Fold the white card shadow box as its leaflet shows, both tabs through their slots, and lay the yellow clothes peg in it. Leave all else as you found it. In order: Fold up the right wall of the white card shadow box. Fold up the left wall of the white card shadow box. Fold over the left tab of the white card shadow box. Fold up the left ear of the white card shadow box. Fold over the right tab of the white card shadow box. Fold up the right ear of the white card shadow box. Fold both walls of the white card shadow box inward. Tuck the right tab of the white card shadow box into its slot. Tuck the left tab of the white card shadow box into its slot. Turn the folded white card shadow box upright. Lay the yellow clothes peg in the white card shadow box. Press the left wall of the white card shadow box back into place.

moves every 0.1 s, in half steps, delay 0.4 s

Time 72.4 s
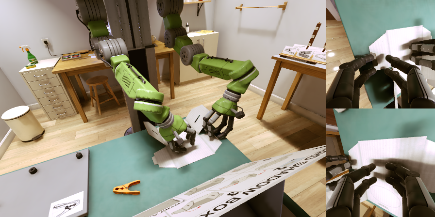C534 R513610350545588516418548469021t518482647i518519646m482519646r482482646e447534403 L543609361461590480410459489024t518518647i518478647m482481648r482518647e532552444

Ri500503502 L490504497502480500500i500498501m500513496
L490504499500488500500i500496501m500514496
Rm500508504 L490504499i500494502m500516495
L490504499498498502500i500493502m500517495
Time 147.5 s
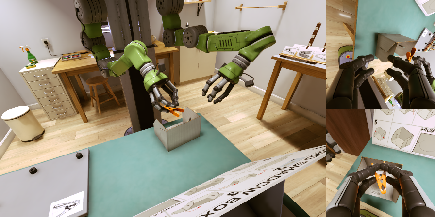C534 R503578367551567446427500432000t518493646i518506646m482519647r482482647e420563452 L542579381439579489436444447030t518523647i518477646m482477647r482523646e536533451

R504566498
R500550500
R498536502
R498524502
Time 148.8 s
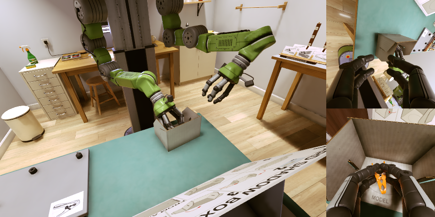C534 R508608367551567445427500432000t518493646i518506646m482519646r482482646e419569453 L542579381439579489436444447030t518523647i518477646m482477647r482523646e536533451

hold
Rt500502499i500497499
Rt500496500i500503500m500498499r500502499
Rt500487501i500514501m500504500r500496500
Rt500483500i500519500m500507500r500492500
Rt500486500i500517500m500507500r500492500
R498502502i500510500m500507501r500491501
Rm500506501r500493501
Rm500506501r500494501
Rm500505501r500495501
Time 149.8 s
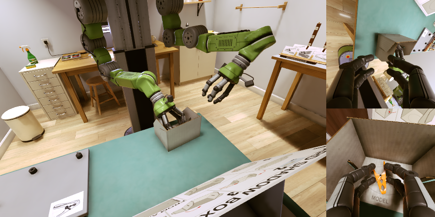C534 R508609367551567445427500432019t518481647i518516646m482521646r482480646e419569453 L542579381439579489436444447030t518523647i518477646m482477647r482523646e536533451

hold
R496500502
R495486507r500497501
R493468509m500502501r500498501
R493446511m500499500r500501500
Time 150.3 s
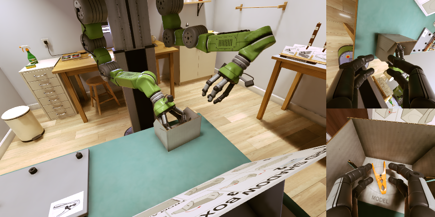C534 R508608367551567445427500432036t518474646i518526646m482527646r482473646e419569453 L542579381439579489436444447030t518523647i518477646m482477647r482523646e536533451

R489430513502500502500m500497499r500503499
R487418512m500497499
R485410508504500504500r500503500
R476408501507500505500m500499500
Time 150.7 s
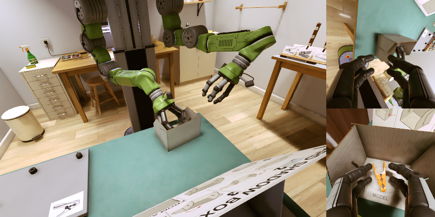C534 R507604368551567446427500432036t518474646i518526646m482530647r482470647e418569454 L542579381439579489436444447030t518523647i518477646m482477647r482523646e536533451

R465412492507500505500r500501500
R449430474505500506500
R439446461505500506500
R441458458
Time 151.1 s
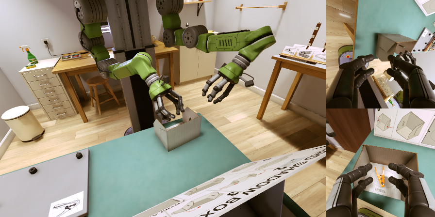C534 R504587370549569447427500432036t518474646i518526646m482527646r482473647e418565454 L542579381439579489436444447030t518523647i518477646m482477647r482523646e536533451

R454468467
R474482483
Re509512487
R498500500500502502500
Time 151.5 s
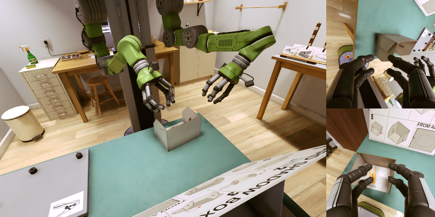C534 R494574364547572450427500432036t518474646i518526646m482526646r482474646e420560451 L542579381439579489436444447030t518523647i518477646m482477647r482523646e536533451

hold
hold
R498498502 L490498501495498491500t500499500i500501500m500501500
L484498498490498479500t500495499i500506499m500506499r500494499e468514524
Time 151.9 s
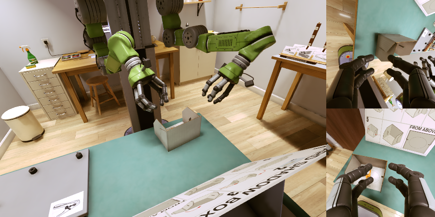C534 R489571361547573450427500432036t518474646i518526646m482526646r482474646e421559449 L542579381439579489436444447030t518523647i518477646m482477647r482523646e536533451

L476496499487496471500t500499500i500501500m500501500r500499500e457512533
Re500496500 L473494497484496468500e452518540
L472498497482496466500
L471498495482496466500
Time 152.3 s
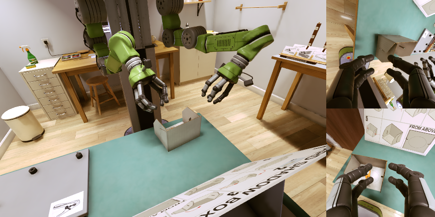C534 R489571361546573450426500432036t518474646i518526646m482526646r482474646e421560449 L541579381443581487434445448029t518523647i518478646m482478647r482523646e535534452

L473498495482496466500m500499500
L473498495482496466500
L471498495482496468500
L471498495482496468500
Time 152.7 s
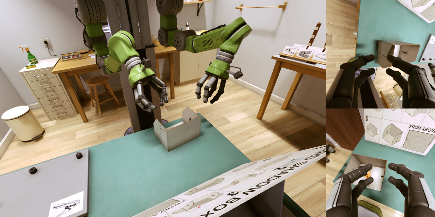C534 R489571361546573450426500432036t518474646i518526646m482526646r482474646e421559449 L537579379464590475424456452027t518522647i518479646m482479647r482521646e525538460

L472500497480496466500
L473500497480496466500
L473502497482494466500
L473504495482494466500
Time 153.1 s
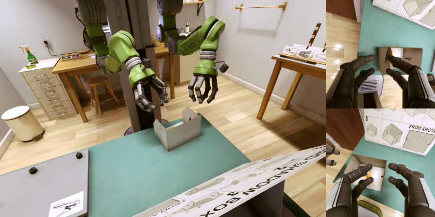C534 R489571361546573450426500432036t518474646i518526646m482526646r482474646e421559449 L532578377487592463416470454027t518522647i518479646m482478647r482522646e517545469

L475508493480496466500
L477514493480496468500
L483532492481496472500
L491550489481498476500
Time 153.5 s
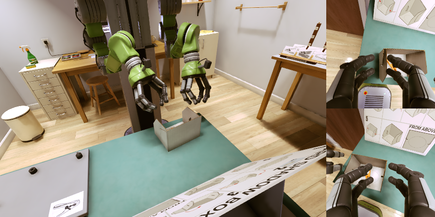C534 R489571361546573450426500432036t518474646i518526646m482526646r482474646e421559449 L527578376512586451413486454027t518522647i518479646m482478647r482522646e510552477

L501564488482498482500
L507568487485500490500t500497500i500502500m500503500r500498500
Re503512494 L509564489489500493500t500495500i500504500m500505500r500496500e501512512
L507554491491500495500t500495500i500505500
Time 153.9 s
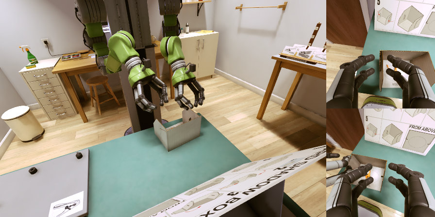C534 R489571361546573450426500432036t518474646i518526646m482526646r482474646e421559449 L523583373531575441412499452027t518522647i518479646m482478647r482522646e508557484

L504532498494500499500t500495500i500505500m500505500r500496500
Lt500495500i500505500m500505500r500496500
Lt500495500i500505500m500505500r500496500
L502498502t500495500i500505500m500505500r500496500
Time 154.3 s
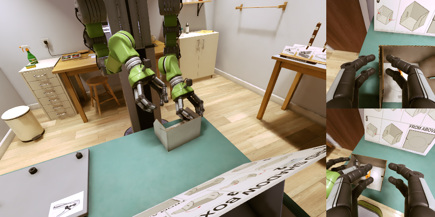C534 R489571361546573450426500432036t518474646i518526646m482526646r482474646e421560449 L525597370537566435412501452021t518518647i518481646m482481647r482519646e508562488

Lt500495500i500505500m500505500r500496500
Lt500495500i500505500m500505500r500496500
L500500502t500500499i500501500m500505500r500496500
Lt500501500i500499500m500506500r500496501
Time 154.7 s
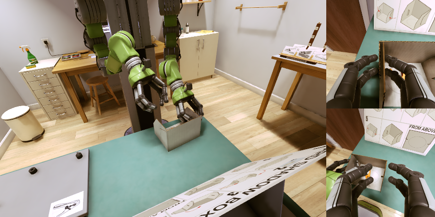C534 R489571361546573450426500432036t518474646i518526646m482526646r482474646e421561448 L525599370537565433412500452010t518512647i518487646m482487647r482515646e508563489

Lm500501500r500496501
Lt500499499i500502499m500503498r500499499
Lt500492497i500511496m500511495r500490495
Lt500487494i500520491m500519490r500482490
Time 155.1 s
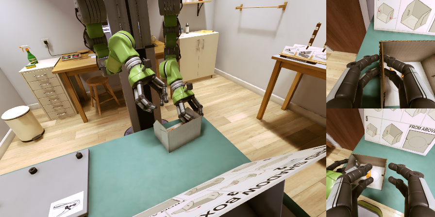C534 R489571361546573450426500432036t518474646i518526646m482526646r482474646e421561448 L525599370537565433412500452004t518510647i518489647m482491647r482511646e508563489

Lt500485492i500522488m500523487r500478488
Lt500486493i500521489
Li500520490m500522488
hold
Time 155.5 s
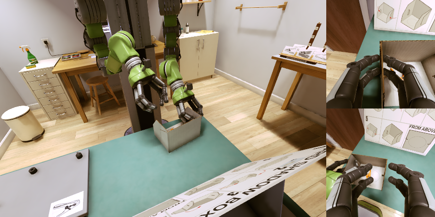C534 R489571361546573450426500432036t518474646i518526646m482526646r482474646e421561448 L525599370537565433412500452000t518508646i518492646m482493646r482509646e508563489

Lt500490495i500515493m500516492r500484492
Lt500497499i500505498m500506498r500494498
Lt500501500i500499500m500499500r500501500
Lt500501500i500499500m500499500r500501500
Lt500502500i500498500m500498500r500502500
Li500498499m500498499
Lt500506500i500494500m500493500r500505500
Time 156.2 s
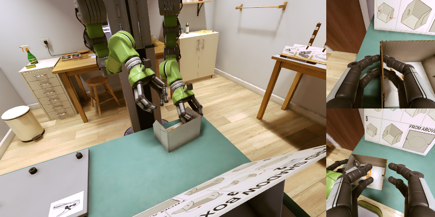C534 R489571361546573450426500432036t518474646i518526646m482526646r482474646e421561448 L525599370537565433412500452000t518508646i518493646m482494646r482509646e508563489

Lt500509500i500491500m500489500r500508500
Li500492501
Lr500505500
Li500497500
Lt500501500i500498500
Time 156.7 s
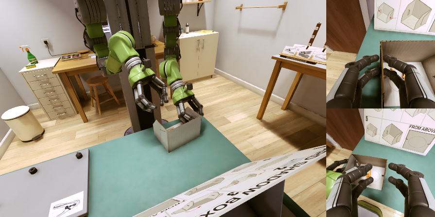C534 R489571361546573450426500432036t518474646i518526646m482526646r482474646e421561448 L525599370537565433412500452010t518513646i518488646m482488646r482513646e508563489

hold
hold
hold
hold
L498494502
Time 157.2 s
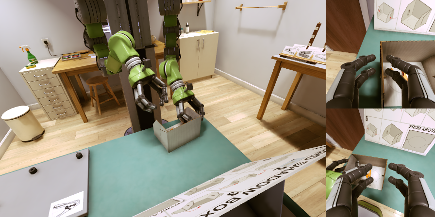C534 R489571361546573450426500432036t518474646i518526646m482526646r482474646e421561448 L525599370537565433412500452024t518520646i518480646m482480646r482520646e508563489

L497474506
L493450513
L490430517
L488418521
L497416528
L510420535
L524440537
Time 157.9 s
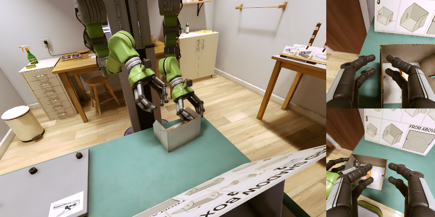C534 R489571361546573450426500432036t518474646i518526646m482526646r482474646e421561448 L525594371537565433412500452024t518520646i518480646m482480646r482520646e508562489

L530460537
L521480524
hold
hold
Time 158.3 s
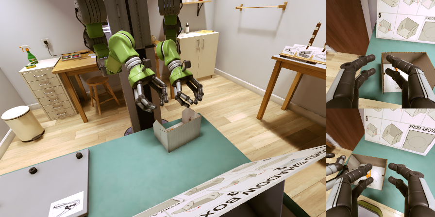C534 R489571361546573450426500432036t518474646i518526646m482526646r482474646e421561448 L524577377537564433412500452024t518520646i518480646m482480646r482520646e508558492

L500500502
hold
hold
hold
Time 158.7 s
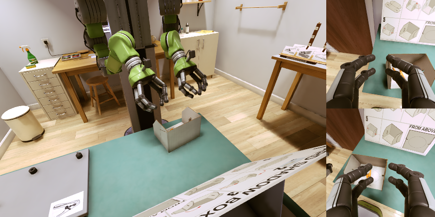C534 R489571361546573450426500432036t518474646i518526646m482526646r482474646e421561448 L528572382537565433412500452024t518520646i518480646m482480646r482520646e508557496

hold
hold
hold
hold
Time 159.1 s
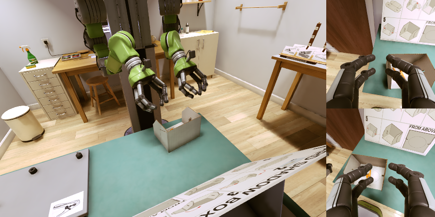C534 R489571361546573450426500432036t518474646i518526646m482526646r482474646e421561448 L528572382537565433412500452024t518520646i518480646m482480646r482520646e508557496

hold
hold
hold
hold
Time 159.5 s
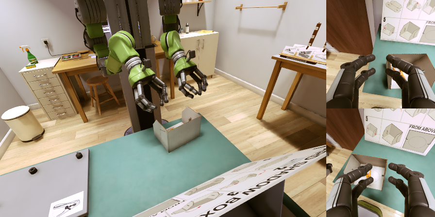C534 R489571361546573450426500432036t518474646i518526646m482526646r482474646e421561448 L528572382537565433412500452024t518520646i518480646m482480646r482520646e508557496

done
